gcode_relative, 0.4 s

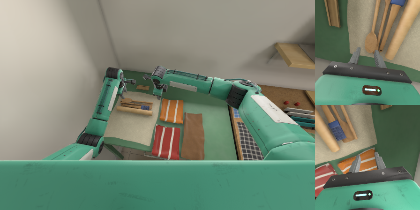R 642 -17 882, 19 -4 -98, 93 -30 20, 44. L 670 233 854, 16 0 -99, -97 19 -15, 43. Base. Head 0 55. Camera 128 0 1505, 57 0 -82, 0 -100 0

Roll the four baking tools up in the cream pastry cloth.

T1 G91 G1 X31.7 Y15.9 Z-38.9 A2.1 B5.7 C4.9 S43.5
T2 G91 G1 X44.6 Y22.4 Z-19.3 A0.6 B4.5 C0.0 S43.1
